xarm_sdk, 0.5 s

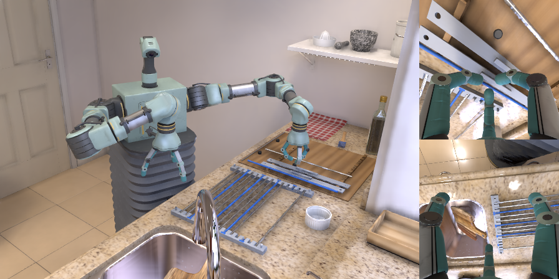R 428 -107 439, -1 0 -100, 22 97 0, 142, tips 0 -82 147, 71 41 147, -71 41 147. L 426 496 322, 1 1 -100, -1 100 1, 23, tips 0 20 133, 17 -10 132, -17 -10 133. Base. Camera 1557 -613 1128, -78 47 -42, 50 86 2
right.set_servo_cartesian([428.1, -107.1, 438.8, -180.0, -0.3, 167.1])
right.set_gripper_position(850)
right.move_thumb(0.0, -81.8, 146.7)
right.move_index(70.7, 40.8, 146.7)
right.move_middle(-70.7, 40.8, 146.7)
left.set_servo_cartesian([426.2, 496.1, 321.6, 179.5, 0.5, -179.4])
left.set_gripper_position(139)
left.move_thumb(0.0, 19.7, 132.8)
left.move_index(17.0, -10.1, 132.5)
left.move_middle(-16.7, -9.8, 132.5)
base.move(0.0, 0.0, 0.0)

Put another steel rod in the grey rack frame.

right.set_servo_cartesian([428.1, -107.1, 439.0, -180.0, -0.3, 167.1])
right.move_index(70.7, 40.8, 146.8)
left.set_servo_cartesian([389.2, 596.9, 294.8, 180.0, -0.3, -157.4])
left.set_gripper_position(137)
left.move_thumb(0.0, 19.2, 132.4)
left.move_index(17.5, -10.5, 132.8)
left.move_middle(-17.1, -9.7, 133.1)
